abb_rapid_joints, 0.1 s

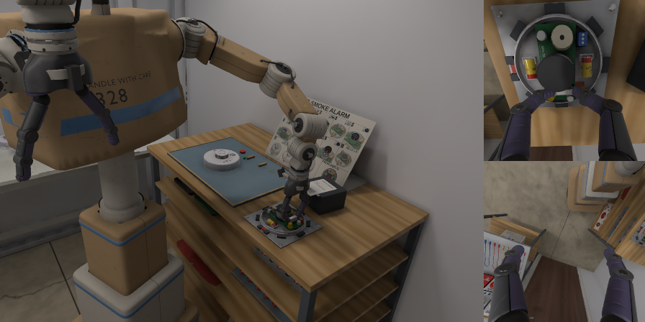R joints 150 41 -114 122 -84 46 73, 291 -289 464, 0 0 -100, 0 100 0, 126, tips 0 -74 146, 0 74 147. L joints 66 35 -94 69 -65 -12 12, 404 327 42, 0 0 -100, 34 94 0, 23, tips 0 20 145, 0 -20 146. Torso joints 680. Base. Camera 761 -565 707, -47 76 -45, 83 55 5
T_ROB_R: MoveAbsJ [150.4,41.3,-114.2,121.7,-84.0,46.3,73.3], vmax, fine, tool0;
T_ROB_R: g_MoveTo 126.1;
T_ROB_R: Set_thumb [0.0,-74.4,146.1];
T_ROB_R: Set_index [0.0,73.7,146.7];
T_ROB_L: MoveAbsJ [65.5,35.2,-94.5,69.1,-65.2,-12.1,12.0], vmax, fine, tool0;
T_ROB_L: g_MoveTo 23.3;
T_ROB_L: Set_thumb [0.0,19.7,144.6];
T_ROB_L: Set_index [0.0,-20.2,145.7];
Set_torso [679.7];
Set_base [0.0,0.0,0.0];

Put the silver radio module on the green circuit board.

T_ROB_R: MoveAbsJ [150.4,41.3,-114.1,121.8,-83.9,46.3,73.4], vmax, fine, tool0;
T_ROB_R: Set_index [0.0,73.6,146.8];
T_ROB_L: MoveAbsJ [65.5,35.5,-94.4,69.6,-65.2,-12.3,12.2], vmax, fine, tool0;
T_ROB_L: g_MoveTo 8.5;
T_ROB_L: Set_thumb [0.0,-1.1,135.8];
T_ROB_L: Set_index [0.0,11.3,131.1];
